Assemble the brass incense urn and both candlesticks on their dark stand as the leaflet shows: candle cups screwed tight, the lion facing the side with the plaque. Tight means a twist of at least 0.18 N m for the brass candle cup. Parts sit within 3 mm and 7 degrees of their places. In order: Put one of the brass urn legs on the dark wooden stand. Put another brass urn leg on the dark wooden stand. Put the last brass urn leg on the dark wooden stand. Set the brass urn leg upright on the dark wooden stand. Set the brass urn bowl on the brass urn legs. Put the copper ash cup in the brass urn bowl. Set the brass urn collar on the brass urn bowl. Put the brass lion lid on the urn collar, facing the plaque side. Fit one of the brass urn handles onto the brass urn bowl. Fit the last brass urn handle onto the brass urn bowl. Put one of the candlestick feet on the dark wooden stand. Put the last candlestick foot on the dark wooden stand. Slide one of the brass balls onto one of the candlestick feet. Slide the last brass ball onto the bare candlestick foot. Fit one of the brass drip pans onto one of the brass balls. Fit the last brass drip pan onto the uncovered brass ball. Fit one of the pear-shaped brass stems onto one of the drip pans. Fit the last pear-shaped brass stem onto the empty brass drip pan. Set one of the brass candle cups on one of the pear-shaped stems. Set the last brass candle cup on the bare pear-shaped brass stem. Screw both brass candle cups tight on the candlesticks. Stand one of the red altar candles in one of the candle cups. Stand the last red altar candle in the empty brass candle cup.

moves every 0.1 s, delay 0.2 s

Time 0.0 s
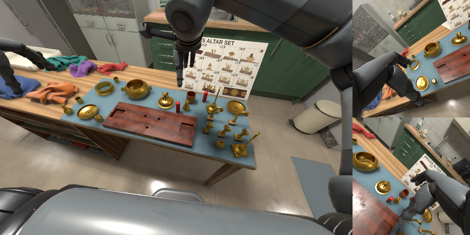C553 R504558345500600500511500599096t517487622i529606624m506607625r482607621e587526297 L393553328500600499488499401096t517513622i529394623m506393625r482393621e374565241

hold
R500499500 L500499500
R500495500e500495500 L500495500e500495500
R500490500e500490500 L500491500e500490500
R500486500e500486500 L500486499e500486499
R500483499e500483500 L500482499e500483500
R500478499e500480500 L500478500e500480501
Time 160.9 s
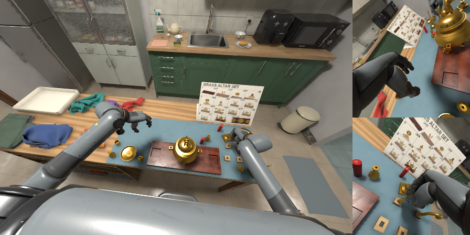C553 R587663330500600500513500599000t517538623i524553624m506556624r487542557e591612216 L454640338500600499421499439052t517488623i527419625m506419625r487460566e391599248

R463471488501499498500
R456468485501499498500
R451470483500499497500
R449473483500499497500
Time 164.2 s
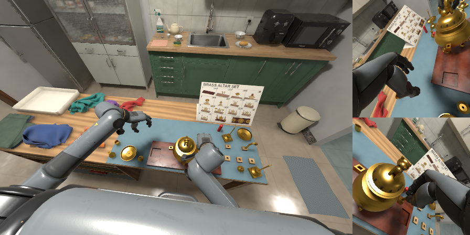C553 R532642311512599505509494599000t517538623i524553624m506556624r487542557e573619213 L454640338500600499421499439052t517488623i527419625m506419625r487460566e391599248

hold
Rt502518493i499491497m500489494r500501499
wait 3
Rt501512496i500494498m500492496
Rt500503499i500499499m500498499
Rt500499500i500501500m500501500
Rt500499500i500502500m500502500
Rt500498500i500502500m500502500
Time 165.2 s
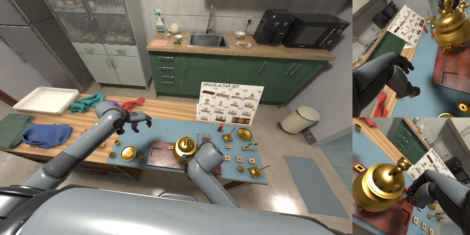C553 R531642311512599505509494599003t517537623i524554625m506557625r486543556e573619213 L454640338500600499421499439052t517488623i527419625m506419625r487460566e391599248

R500499500t500498500i500502500m500502500
R500495500t500493500i501508500m500506500r500499503
R500490500t500487500i501513500m500512499r500498506
R500482500i501513500r500498507
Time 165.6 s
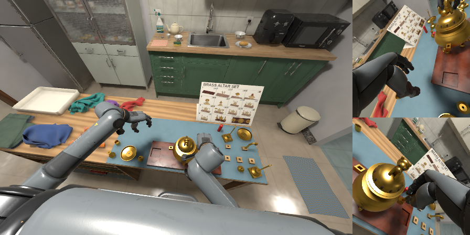C553 R531641311512599505509494599013t516532623i525560625m506562625r487542558e573619213 L454640338500600499421499439052t517488623i527419625m506419625r487460566e391599248

R500474500t500493500m500506500r500498506
R502469500r500499505
R506468502t500500501
R517474504499500501500
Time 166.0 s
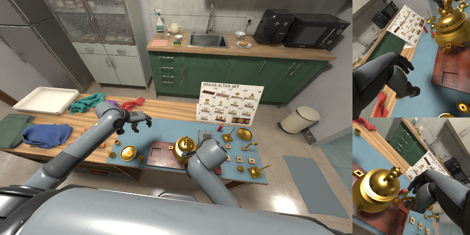C553 R532631311512599505509494599031t516523623i526570625m506571624r487540565e571621217 L454640338500600499421499439052t517488623i527419625m506419625r487460566e391599248

R529482506499500502500
R541495507499501502500
R550508509
R553517510500501501500
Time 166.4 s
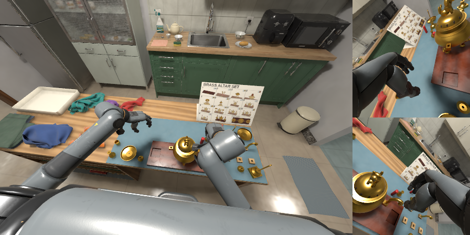C553 R544623313509600503510496599031t516523624i526571625m506571625r487540566e573620218 L454640338500600499421499439052t517488623i527419625m506419625r487460566e391599248

R553521510500501502500
R552523509
R551524509500500501500
R552525510499501502500
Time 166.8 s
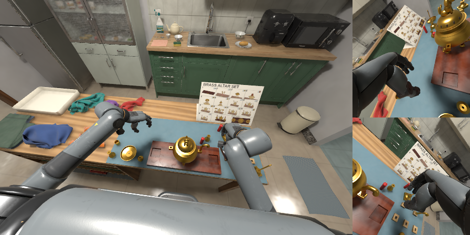C553 R569633318507600502511497599031t516523624i526571625m506571625r487540566e579617211 L454640338500600499421499439052t517488623i527419625m506419625r487460566e391599248

R552524510
R552523510500501501500
R552524509500501502500
R550525509
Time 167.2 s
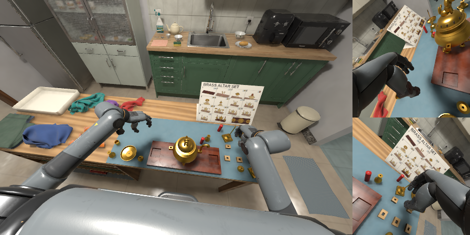C553 R589642322504600501511499599031t516523624i526571625m506571625r487540566e585614210 L454640338500600499421499439052t517488623i527419625m506419625r487460566e391599248

R547525509500501501500
R540523508
R531521506500500501500
R520516503
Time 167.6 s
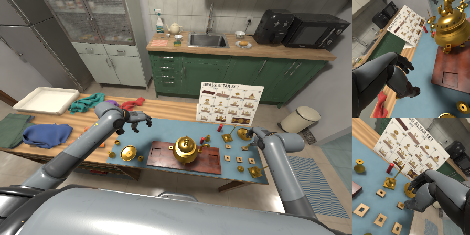C553 R609653326501600500512500599031t516523624i526571625m506571625r487540566e591612214 L454640338500600499421499439052t517488623i527419625m506419625r487460566e391599248

R510510501
R503505500
R500501500
hold
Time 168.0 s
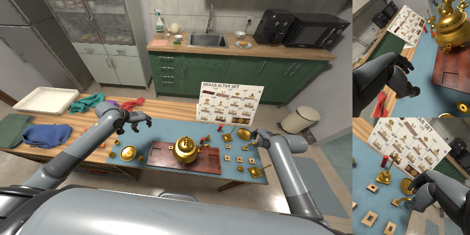C553 R615658327500600500512500599031t516523624i526571625m506571625r487540566e593611215 L454640338500600499421499439052t517488623i527419625m506419625r487460566e391599248

R500500500
hold
hold
R500504500
R499509500
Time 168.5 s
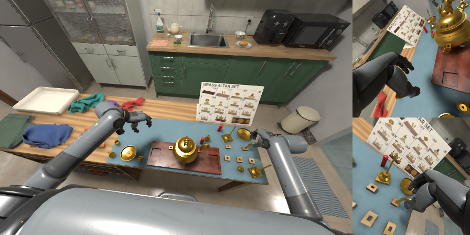C553 R615658327501600500512500599031t516523624i526571625m506571625r487540566e593611215 L454640338500600499421499439052t517488623i527419625m506419625r487460566e391599248

R499516501
R500521501500499500500
R500523500
R500521500t500505500i500497500m500497500
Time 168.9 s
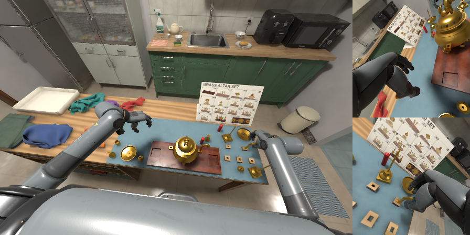C553 R615665327500600500512500599031t516523624i526571625m506571625r487540566e592612216 L454640338500600499421499439052t517488623i527419625m506419625r487460566e391599248

R500516500t500507500i499494500m500495500
R500510499m500495500
R500505499t500506500i499494500m500495500r500500501
R499505499499501500500t500506500i499494500m500495500
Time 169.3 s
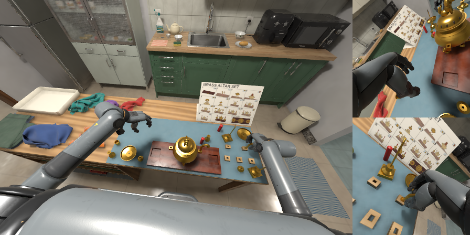C553 R615671327501600501511499599020t516529624i525566625m506566625r487540565e590613217 L454640338500600499421499439052t517488623i527419625m506419625r487460566e391599248

Rt500506500i499494500m500495500
R500504499499500501500t500506500i499494500m500495500
Rt500506500i499494500m500495500
Rt500501500i499493500m500495500
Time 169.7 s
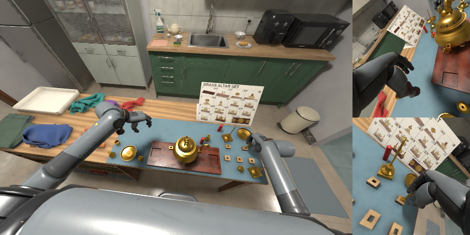C553 R615671327502600500512500599008t516535624i525559625m506560625r487540565e590613218 L454640338500600500421499439052t517488623i527419625m506419625r487460566e391599248

Rt500501499i500498499m500495500
Rm500495500
Rt501508498i499493498m500498499
Rt502516495i499489497m500496497r500501499
